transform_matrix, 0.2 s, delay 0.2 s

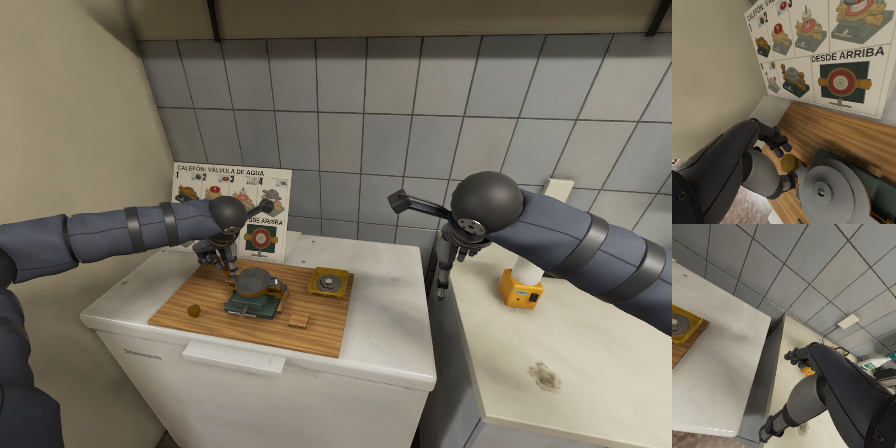R 561 5 221, 0 0 -100, 100 0 0, 96, tips 15 -12 123, 21 106 124, 4 106 125, -13 107 122, -28 104 102. L 495 493 117, 1 0 -100, -30 -95 0, 29, tips 15 -25 124, 24 -69 125, 6 -69 126, -10 -40 66, -21 -39 59. Base. Camera 133 36 555, 78 35 -52, 40 -92 0
right matrix: 0.001 1.000 0.000 0.561 1.000 -0.001 -0.001 0.005 -0.001 0.000 -1.000 0.221; gripper: 0.096; thumb: 0.015 -0.012 0.123; index: 0.021 0.106 0.124; middle: 0.004 0.106 0.125; ring: -0.013 0.107 0.122; little: -0.028 0.104 0.102
left matrix: 0.955 -0.298 0.009 0.495 -0.298 -0.955 -0.005 0.493 0.009 0.002 -1.000 0.117; gripper: 0.029; thumb: 0.015 -0.025 0.124; index: 0.024 -0.069 0.125; middle: 0.006 -0.069 0.126; ring: -0.010 -0.040 0.066; little: -0.021 -0.039 0.059
base: 0.000 0.000 0.000

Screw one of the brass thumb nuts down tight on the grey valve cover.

right matrix: 0.000 1.000 0.000 0.561 1.000 0.000 0.000 0.005 0.000 0.000 -1.000 0.222
left matrix: 0.816 0.578 0.000 0.495 0.578 -0.816 -0.001 0.493 -0.001 0.001 -1.000 0.117; gripper: 0.030; thumb: 0.014 -0.025 0.124; little: -0.021 -0.039 0.060
